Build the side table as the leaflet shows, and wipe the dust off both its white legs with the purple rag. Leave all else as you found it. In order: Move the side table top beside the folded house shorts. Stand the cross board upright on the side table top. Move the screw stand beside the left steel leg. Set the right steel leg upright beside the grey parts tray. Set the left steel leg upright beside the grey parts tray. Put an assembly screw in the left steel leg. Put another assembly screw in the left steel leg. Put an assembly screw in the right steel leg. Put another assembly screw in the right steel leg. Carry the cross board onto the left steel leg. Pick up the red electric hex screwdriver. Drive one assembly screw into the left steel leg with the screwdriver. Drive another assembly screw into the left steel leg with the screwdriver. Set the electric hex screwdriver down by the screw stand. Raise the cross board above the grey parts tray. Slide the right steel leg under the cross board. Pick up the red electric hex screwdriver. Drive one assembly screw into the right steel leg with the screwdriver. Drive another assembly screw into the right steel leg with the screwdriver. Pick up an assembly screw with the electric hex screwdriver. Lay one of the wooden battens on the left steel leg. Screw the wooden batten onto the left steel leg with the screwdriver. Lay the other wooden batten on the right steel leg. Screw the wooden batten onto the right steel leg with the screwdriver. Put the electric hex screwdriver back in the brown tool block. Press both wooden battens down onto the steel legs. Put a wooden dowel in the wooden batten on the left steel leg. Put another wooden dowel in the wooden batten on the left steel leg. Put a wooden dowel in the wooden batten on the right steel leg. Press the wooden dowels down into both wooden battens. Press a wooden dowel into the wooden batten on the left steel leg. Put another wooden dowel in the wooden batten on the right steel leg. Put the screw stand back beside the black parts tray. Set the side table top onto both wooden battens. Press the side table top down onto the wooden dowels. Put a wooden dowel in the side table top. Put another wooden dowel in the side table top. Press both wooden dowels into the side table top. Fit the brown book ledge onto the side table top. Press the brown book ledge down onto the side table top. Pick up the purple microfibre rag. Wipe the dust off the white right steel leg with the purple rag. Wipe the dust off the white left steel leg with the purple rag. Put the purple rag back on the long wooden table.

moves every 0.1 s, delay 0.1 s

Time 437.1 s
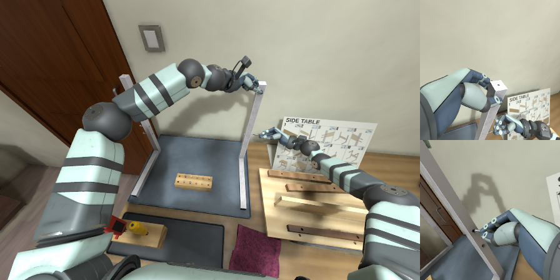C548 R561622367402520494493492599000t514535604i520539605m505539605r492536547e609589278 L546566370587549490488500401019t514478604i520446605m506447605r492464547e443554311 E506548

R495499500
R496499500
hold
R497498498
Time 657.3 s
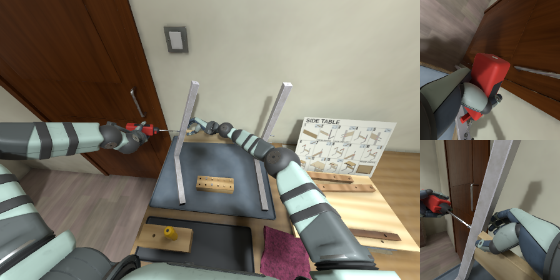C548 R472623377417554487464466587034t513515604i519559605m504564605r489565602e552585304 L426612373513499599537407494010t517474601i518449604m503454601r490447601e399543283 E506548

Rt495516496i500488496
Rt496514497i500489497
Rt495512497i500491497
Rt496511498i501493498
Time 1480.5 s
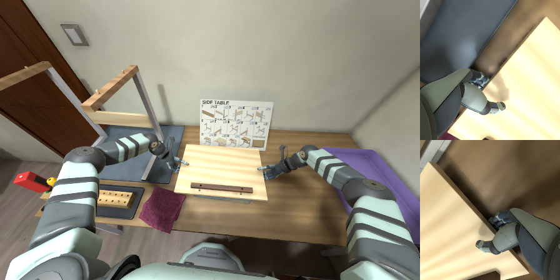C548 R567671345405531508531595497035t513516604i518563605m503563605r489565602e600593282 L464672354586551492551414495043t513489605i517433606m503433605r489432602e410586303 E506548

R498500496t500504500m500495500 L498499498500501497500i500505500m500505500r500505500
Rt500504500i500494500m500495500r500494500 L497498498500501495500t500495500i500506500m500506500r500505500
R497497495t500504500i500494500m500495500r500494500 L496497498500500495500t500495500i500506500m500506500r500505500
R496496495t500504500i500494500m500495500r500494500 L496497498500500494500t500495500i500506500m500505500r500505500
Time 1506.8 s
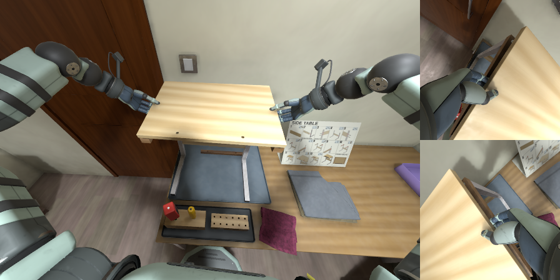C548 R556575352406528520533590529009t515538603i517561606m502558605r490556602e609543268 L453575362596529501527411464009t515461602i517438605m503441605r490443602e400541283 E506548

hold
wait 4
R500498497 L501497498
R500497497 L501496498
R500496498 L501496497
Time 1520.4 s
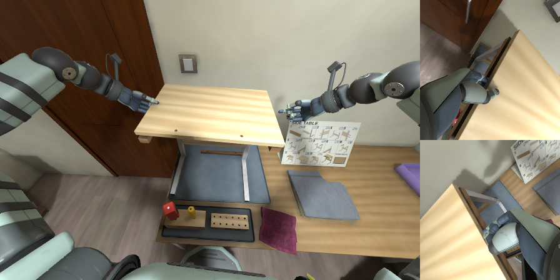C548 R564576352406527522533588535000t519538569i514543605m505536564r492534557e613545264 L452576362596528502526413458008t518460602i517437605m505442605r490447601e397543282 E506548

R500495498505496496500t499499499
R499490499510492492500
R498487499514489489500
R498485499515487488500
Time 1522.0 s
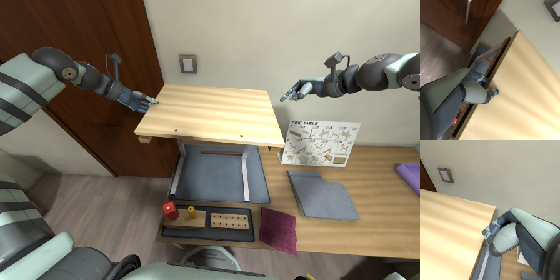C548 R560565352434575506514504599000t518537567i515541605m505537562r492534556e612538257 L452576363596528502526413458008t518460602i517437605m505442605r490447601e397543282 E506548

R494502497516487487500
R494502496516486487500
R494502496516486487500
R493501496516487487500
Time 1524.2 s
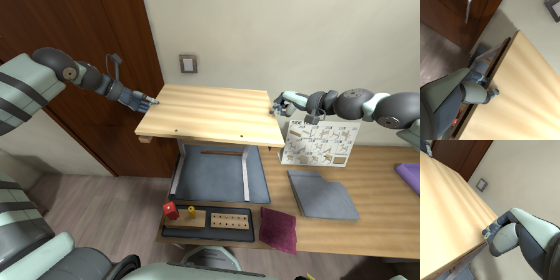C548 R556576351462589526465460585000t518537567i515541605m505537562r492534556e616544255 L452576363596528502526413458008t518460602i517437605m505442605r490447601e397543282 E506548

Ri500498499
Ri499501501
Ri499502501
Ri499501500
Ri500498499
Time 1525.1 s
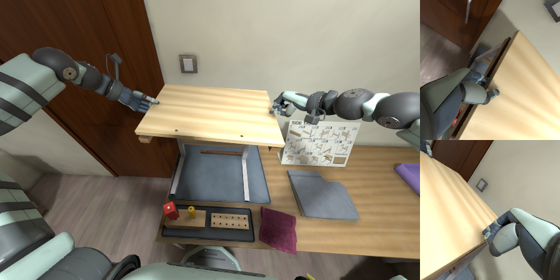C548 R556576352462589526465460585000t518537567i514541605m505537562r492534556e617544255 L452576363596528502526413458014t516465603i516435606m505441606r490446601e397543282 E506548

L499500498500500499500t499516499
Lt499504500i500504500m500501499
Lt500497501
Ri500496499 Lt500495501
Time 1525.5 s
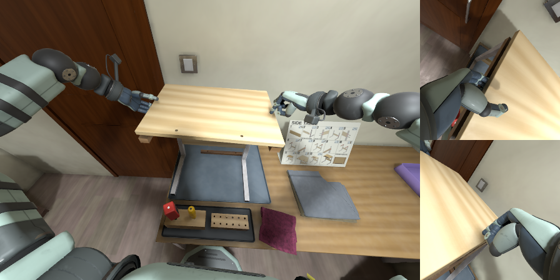C548 R556576352462589526465460585000t518537567i514541605m505537562r492534556e617544255 L452576363596527502526413458043t515494604i516435606m505441606r490447602e397544282 E506548

Li500503499
Lt500497500
hold
Ri500498499 Li500503500
hold
R500503497
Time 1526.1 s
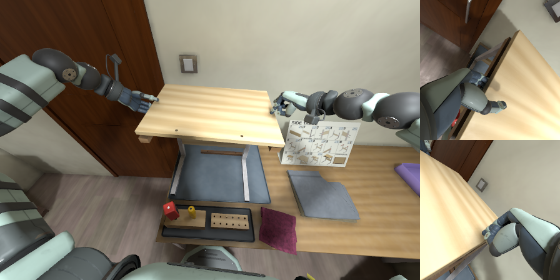C548 R556577352462589526465460585000t518537567i515539604m505537562r492534556e617544255 L451576363596528502526413458037t515488605i516435606m505442606r490447602e397544282 E506548

R499504497
R499505497
R499506497 L499498498
Ri500499500 L498498498
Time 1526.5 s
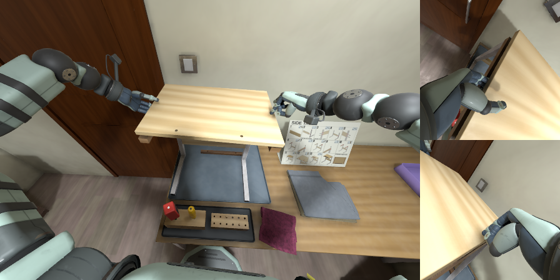C548 R556577351462588527466460585000t518537567i515539604m505537562r492534556e617544255 L451576363596528502526413458037t515488605i516435606m505441606r490447602e397544282 E506548

L497498498r500500499
L495499498
L494499499m500502499r500501499
L493500499i500504499r500501500
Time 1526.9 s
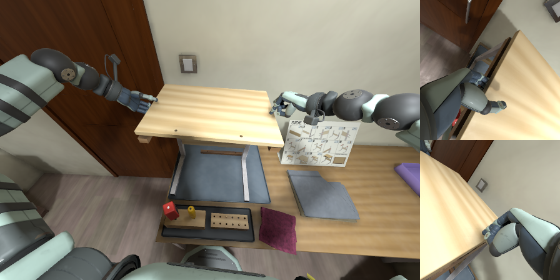C548 R555577351461588527466459585000t518537567i514541605m505537562r492534556e616544255 L450576363596528502526413458038t515488605i516435606m505441606r490446601e396544282 E506548

R499506499 L493500499
L493500499
L494501500i500503500
Ri500497499 L495500500m499501499
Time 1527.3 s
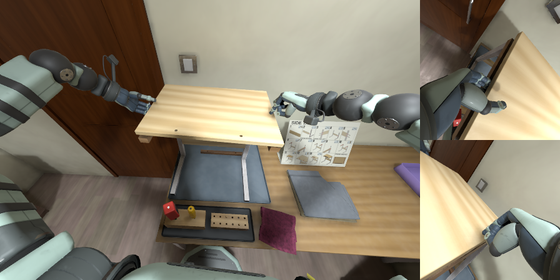C548 R556577352461588527466459585000t518537567i514541605m505537562r492534556e617544256 L449577363596528502526413458037t515488605i516435605m505441606r490446602e396544282 E506548

L496498499500500500500
Ri500497499 L496498499
L496498499m500502499r500501499
L495498499
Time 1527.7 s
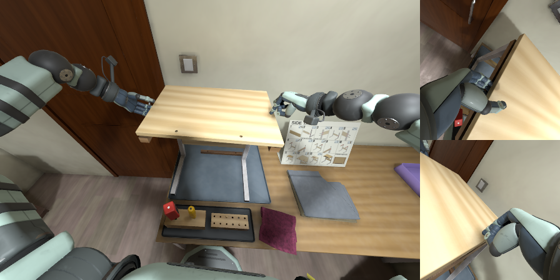C548 R556577352461588527466459585000t518537567i514540605m505537562r492534556e617544255 L447577363596528502526413458039t515488605i516435606m504439606r490446602e396544282 E506548

L495498499
L494499500i500501500
R500506498499499500500 L491499500
L490499500t501500500
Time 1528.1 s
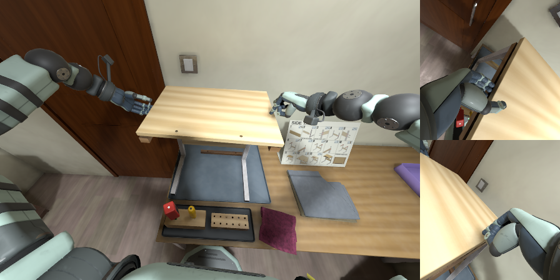C548 R556577352461588527466459585000t518537567i514541605m505537562r492534556e617544256 L444577363596527502526413458036t515488605i516438606m504442605r490447601e396544282 E506548

L490499500t502500500
L492498500t502499500
hold
L499499499
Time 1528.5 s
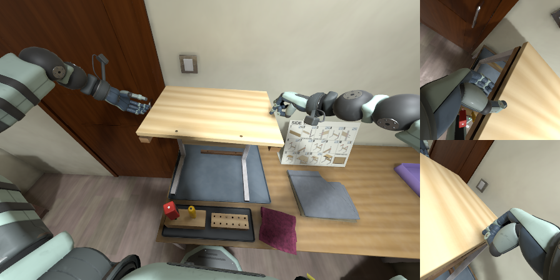C548 R556577352461588527465459584000t518537567i514541605m505537562r492534556e617544256 L441576364596528502526413458036t517488605i516437606m504442605r490447601e397543282 E506548

Ri501496498
hold
L500500499
hold
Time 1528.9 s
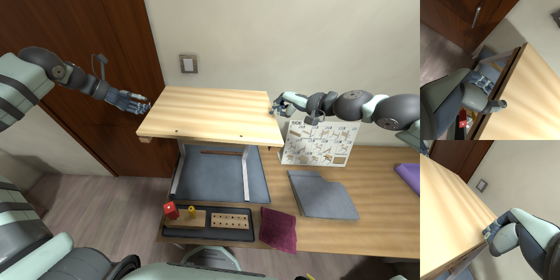C548 R556577352461588527465459584000t518537567i515541605m505537562r492534556e617544256 L440576364596528502526413458035t517487605i516437606m504442605r490447601e397543282 E506548

R499506498i500495498
hold
Ri501494498
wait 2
Ri501494498
Ri501494498
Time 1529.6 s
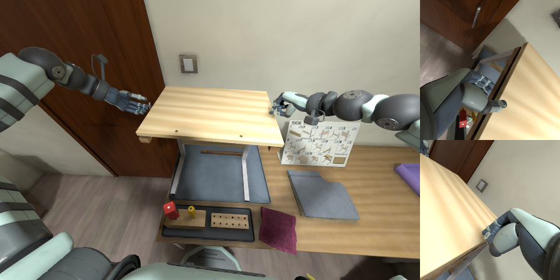C548 R556577352461588527465459584000t518537567i514541605m505537562r492534556e617544256 L440576364596528502526413458035t517487605i516437606m504442605r490447601e397543282 E506548

Ri501494498 L500500501
hold
hold
hold
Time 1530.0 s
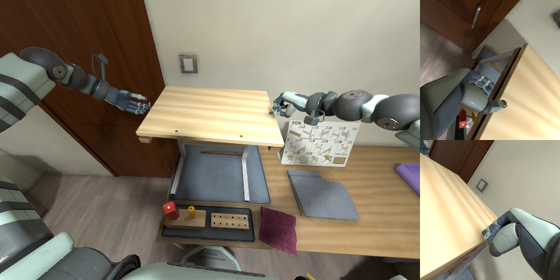C548 R556577352461588527465459584000t518537567i515540604m505537562r492534556e617544255 L440576364596528502526413458035t517487605i516437606m504442605r490447601e397543282 E506548

L500499496499500500500t496498500i501499500m499494501r500489501
Ri501496498 L500500493496500500500t496501500i501495500m499490501r500486501
L500502485492500500500t496505500i501492500m499489501r500486501
Ri500497499 L500504478487501499500m500492500r500491500
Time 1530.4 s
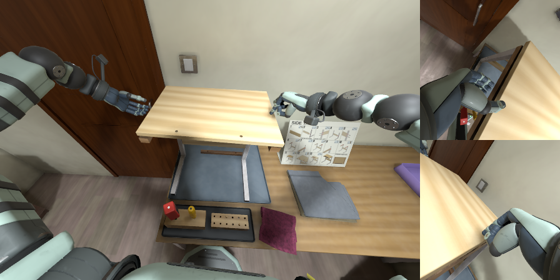C548 R556577352461588527465459584000t518537567i515539604m505537562r492534556e617544255 L440577361596528500526410464043t513488605i517433606m503433606r490434602e397542282 E506548

Ri500495498 L499505473484501499500
Ri500496498 L499504472483501499500
Ri500496498 L501505472484501499500
L502505474486501499500
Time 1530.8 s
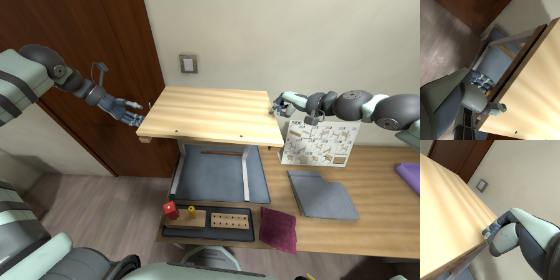C548 R556577352461588527465459584000t518537567i514541605m505537562r492534556e617544256 L440579350597525493524404486050t512492605i517429606m504429606r490429602e399539281 E506548

Ri501495498 L503504476490501500500e499495494
Ri501494498 L505503480494501500500e495497490
L507502484
L507502488
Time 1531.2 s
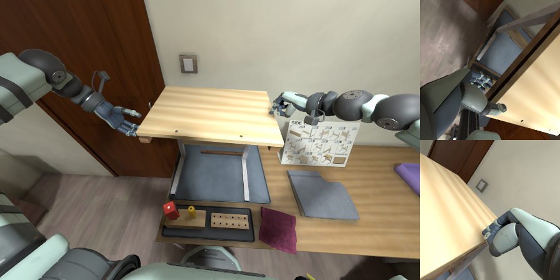C548 R556577352461588527465459584000t518537567i514541605m505537562r492534556e617544256 L441580342597523490523403496050t512492605i517429606m504429606r490429602e397538278 E506548

Ri501495498 L505501493
L504500497
L504500498
Ri501494498 L504500498
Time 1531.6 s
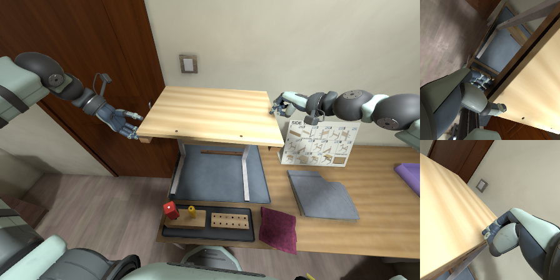C548 R556577352461588527465459584000t518537567i515540604m505537562r492534556e617544256 L443581339597524490523403496050t512492605i517429606m504429605r490429602e395540276 E506548

L504499499
L505499499
Ri500496498
hold
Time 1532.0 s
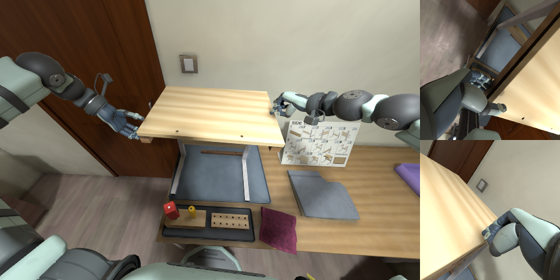C548 R556577352461588527465459584000t518537567i515539604m505537562r492534556e617544256 L444581339597524490524403496050t512492605i517429606m503429605r490429602e395540276 E506548

Lm500501501
hold
Ri500499500
hold
Ri500498499
Ri500498499
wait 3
L505499498
L506499498
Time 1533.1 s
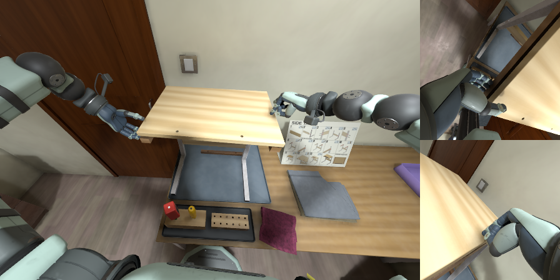C548 R556577352461588527465459584000t518537567i515539604m505537562r492534556e617544256 L444581339597524490524403496050t512492605i517429606m503429605r490429602e395539276 E506548

L507499499
L507499499
Ri500499500
hold
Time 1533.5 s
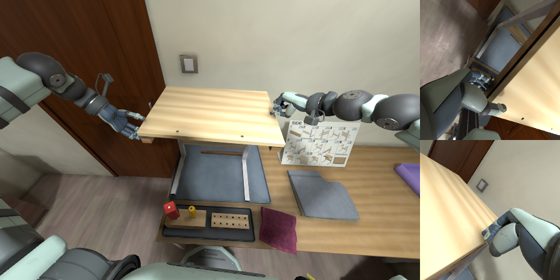C547 R556577352461588527465459584000t518537567i515539604m505537562r492534556e618544256 L445581339596524490524403496050t512492605i517429606m503429605r490429602e395540276 E506548

hold
Ri500500499
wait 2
L504499499
L503499499
L500499499
Ri500501500 L496499501m501500500
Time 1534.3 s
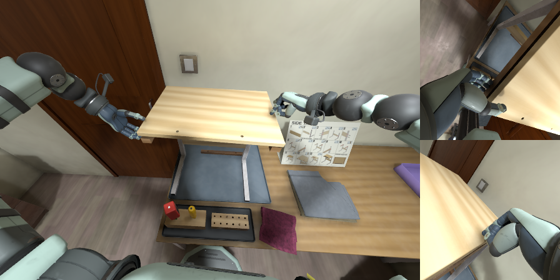C547 R556577352461588526465459584000t518537567i515539604m505537562r492534556e617544256 L445581339597524489524403496050t512492605i517429606m503429606r490429602e395540276 E506548

L493498505
L492497509
Ri499501500 L493493516m499500500
L495490523
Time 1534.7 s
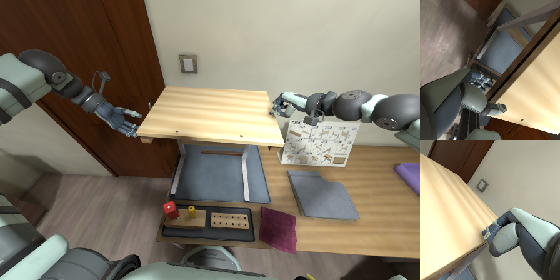C547 R556577352461588526465459584000t518537567i515539604m505537562r492534556e617544256 L441579344597523490523403496050t512492605i517429606m504429605r490429602e400536280 E506548

L496489527
Ri499502500 L497489527
L497490525
Ri499503500 L497491522
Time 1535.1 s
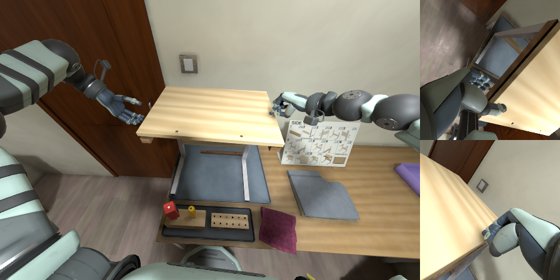C547 R555577352461588526465459584000t518537567i515539604m505537562r492534556e617544256 L439575354597523489523403496050t512492605i517429606m503429605r490429602e410533288 E506548

L498493515
Ri499504501 L499496508
hold
Ri499505501
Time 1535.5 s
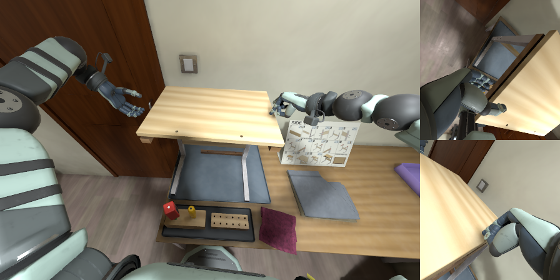C547 R556577351461588526465459584000t518537567i514540604m505537562r492534556e617544256 L438573360597523489523403496050t512492605i517429606m503429605r490429602e418535294 E506548

hold
Ri499506501
hold
Ri498506501
Ri498506501
Ri498507501
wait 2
Ri498507501
L500500500
Ri498507501 L500500501
Ri498507501
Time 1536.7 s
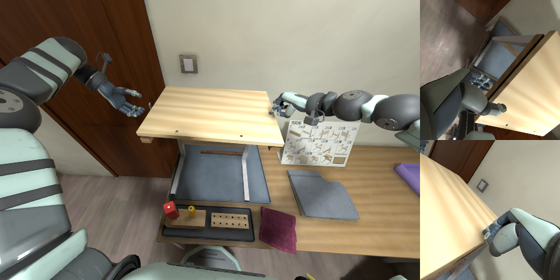C547 R556577352461588526465459584000t518537567i514542605m505537562r492534556e617544256 L438573361597523490523403496050t512492605i517429606m503429605r490429602e418535295 E506548

Ri498507501
Ri498507501
Ri498507501
Ri498507501
Ri498507501 Lt514493500i501492499m500496501r500499500
Ri498507501 Lt535476495i502476494m500486501r499490500
Lt545456482i504461484m500466497r498477499
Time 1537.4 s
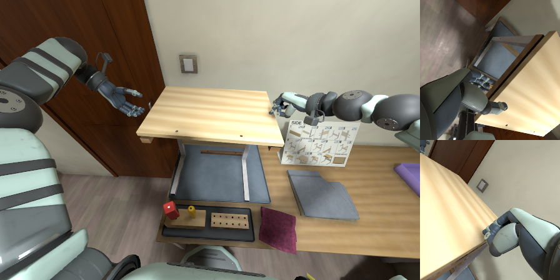C547 R556577352461588526465459584000t518537567i514542605m505537562r492534556e617544256 L438573361597523490523403496050t528485605i518420604m503424607r490426602e418535295 E506548

Lt531442467i503466483m501455486r497464491
Lt499441461i503478486m501463484r497462481
Lt487460472i501491493m501480487
Lt491483487i501494494m500491492r499491493
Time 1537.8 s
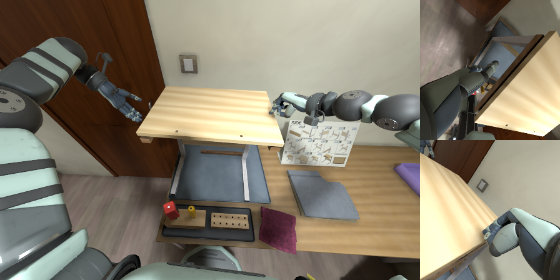C547 R556577352461588526465459584000t518537567i514543605m505537562r492534556e617544256 L438573361597523490523403496029t557424570i522385587m504379594r486387590e418535295 E506548

Lt496499500i497505505m500501501r500501501
Lt498512508i492530519m499532515r500520513
Lt491523511i493560522m500573505r503562510
Lt482533507i496562513m501578474r505578479
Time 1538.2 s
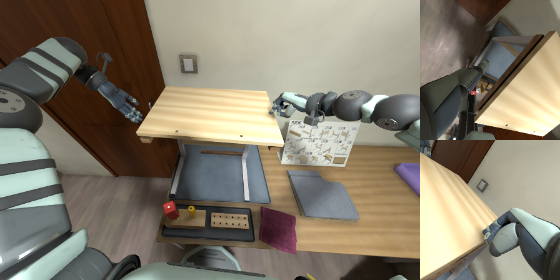C547 R556577352461588526465459584000t518537567i514543605m505537562r492534556e617544256 L438573361597523490523403496000t546425571i515412604m503412605r487408600e418535295 E506548

Lt473536497i500547501m502551458r505558458
Lt479525496r503522461
Lt487514496i500507498
Lt495505498i500502499m500501496
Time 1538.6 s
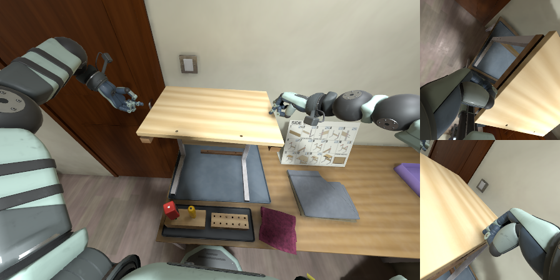C547 R556577352461588526465459584000t518537567i514543605m505537562r492534556e617544256 L438573361597523490523403496000t521460570i514457606m505463564r492466557e418535295 E506548

Li500504499r500500498
L500499501501501501500t498503498i500504499m500500499
Ri499506501 L501498502504503503500i500503499
L502494506509506505500i500501500
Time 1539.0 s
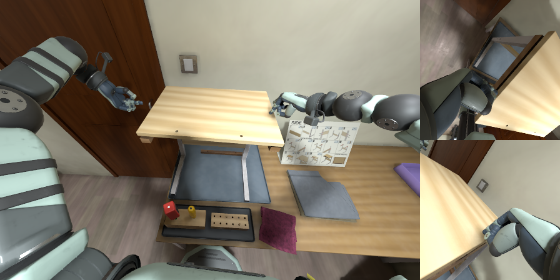C547 R556577352461588526465459584000t518537567i514543605m505537562r492534556e617544256 L438573361596526488525403493000t518463568i515460604m505463562r492466556e419535295 E506548

L502491510513509507500t499500500
L502489512516511509500
L503488512517513511500
L503487513518513511500
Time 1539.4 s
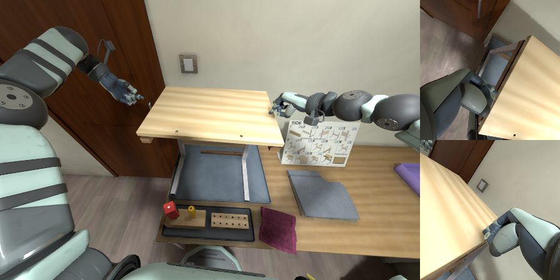C547 R556577352461588526465459584000t518537567i514543605m505537562r492534556e617544256 L439569366589541480534412467000t517463568i514460604m505463562r492466556e423532295 E506548

Ri499505501 L503487513518513510500
L503487512518513510500
L503488512518513510500
L503488512518513510500
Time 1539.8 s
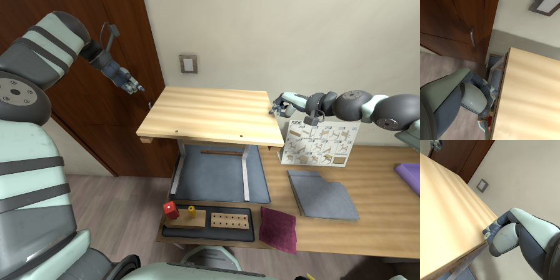C547 R556577351461588526465459584000t518537567i514543605m505537562r492534556e617544256 L440564371578558477536428441000t517463568i514460604m505463562r492466556e426530295 E506548

L503487512519513510500
L504489512519512510500
L506491513518512510500
L509496515518513510500
